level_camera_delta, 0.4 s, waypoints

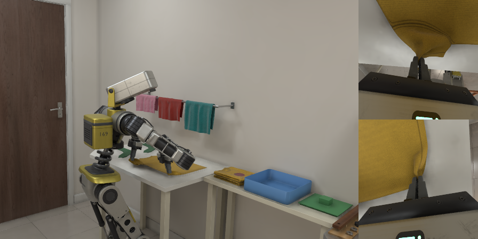R -39 619 1870, 21 95 21, 69 0 -73, 3. L -288 597 2031, -18 98 -12, 57 0 -82, 4. Base. Camera 649, 1 16 99, 100 -4 0

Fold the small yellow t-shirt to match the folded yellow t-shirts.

R510486509489500511497 L521466521503502497502 B500500500
